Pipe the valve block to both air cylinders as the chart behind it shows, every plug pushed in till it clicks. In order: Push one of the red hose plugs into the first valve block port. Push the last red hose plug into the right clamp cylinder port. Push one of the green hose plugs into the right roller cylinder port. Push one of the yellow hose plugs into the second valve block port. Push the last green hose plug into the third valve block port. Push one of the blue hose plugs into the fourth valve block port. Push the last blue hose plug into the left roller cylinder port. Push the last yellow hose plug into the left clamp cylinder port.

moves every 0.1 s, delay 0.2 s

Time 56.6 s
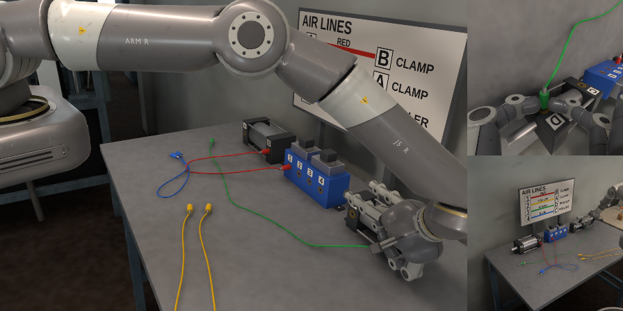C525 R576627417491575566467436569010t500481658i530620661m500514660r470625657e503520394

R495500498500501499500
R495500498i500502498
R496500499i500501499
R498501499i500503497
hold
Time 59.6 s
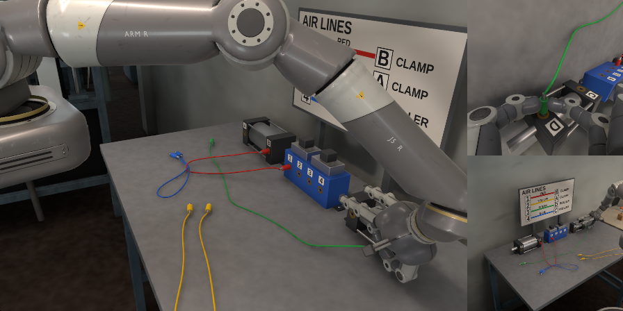C525 R574628416493575566467436569007t500482658i530616665m500512660r470619662e503517395

hold
hold
hold
R502499501
R504499501
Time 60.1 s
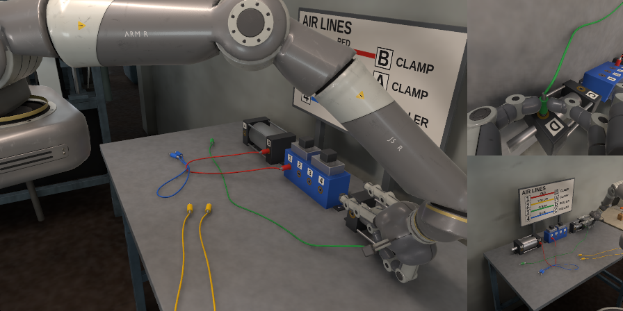C525 R574628416493575566467436569007t500482658i530616664m500512660r470625657e503517395

R505498501
R506498501
R507498502
R508498503
R508498503501501499500
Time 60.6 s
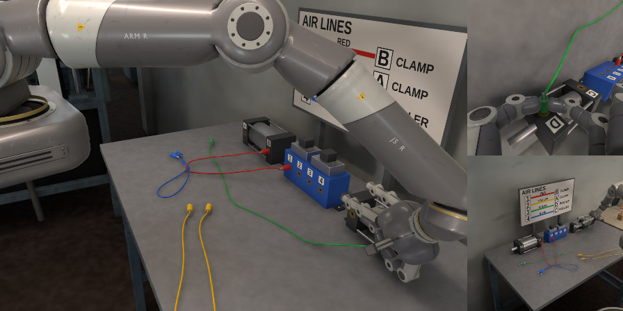C525 R575627416492575566467436569007t500482658i530616664m500512660r470625657e503518395

R507498502
R506498502
R506498502
R505499502
R503501503
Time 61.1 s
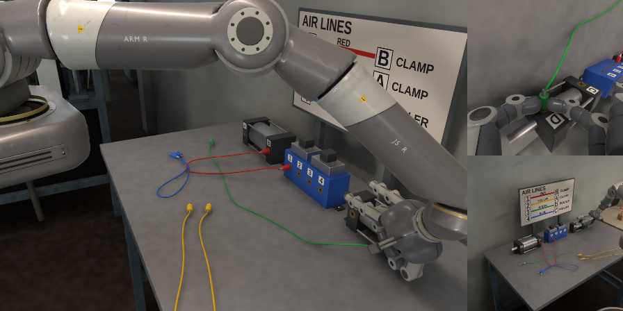C525 R576627416493575566467435569007t500482658i530616664m500512660r470625657e503519394

R500501502
R497501500
R495502500
R494502499
hold
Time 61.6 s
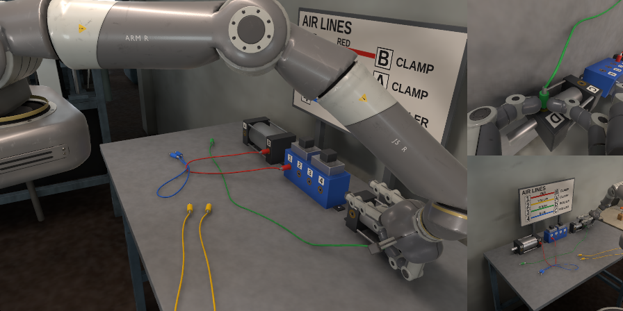C525 R577627417494574566467436569007t500482658i530616664m500512660r470625657e503519394

hold
hold
hold
hold
R498502501t500506496i500502498m500490494r500501499
